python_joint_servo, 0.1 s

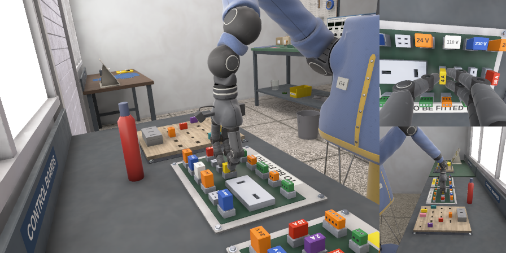R joints 135 -3 -127 101 -46 37 -80, 682 152 995, 0 -5 -100, 4 -100 5, 12, tips 0 -18 176, 15 17 179, -15 17 178. Torso joints 577. Base. Camera 932 838 1330, -21 -93 -30, -96 25 -11
arm.servo_j([2.357, -0.047, -2.224, 1.769, -0.806, 0.652, -1.394])
arm.gripper.move(0.012)
arm.move_thumb(0.000, -0.018, 0.176)
arm.move_index(0.015, 0.017, 0.179)
arm.move_middle(-0.015, 0.017, 0.178)
torso.move(0.577)
base.move(0.000, 0.000, 0.000)

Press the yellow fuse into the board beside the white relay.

arm.servo_j([2.357, -0.046, -2.224, 1.770, -0.806, 0.652, -1.394])
arm.gripper.move(0.017)
arm.move_thumb(0.000, -0.020, 0.175)
arm.move_index(0.015, 0.019, 0.178)
arm.move_middle(-0.015, 0.020, 0.178)
